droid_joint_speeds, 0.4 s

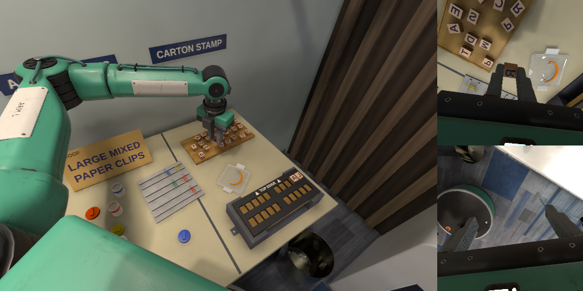R joints 30 124 -22 117 121 -88 12, 346 -531 307, 0 0 -100, 0 -100 0, 110. L joints 95 46 -98 107 92 -85 47, 564 213 109, 0 0 -100, -23 -97 0, 21. Torso joints 467. Base. Head 22 45. Camera 129 29 560, 65 26 -71, 37 -93 0

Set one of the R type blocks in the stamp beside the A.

[0.00, 0.00, -0.01, 0.01, -0.01, 0.01, 0.00, 0.00, -0.01, -0.54, 0.07, 0.00, 0.01, -0.03, 0.09, 1.00, 0.004, 0.000, 0.000, 0.000, 0.00, 0.00]
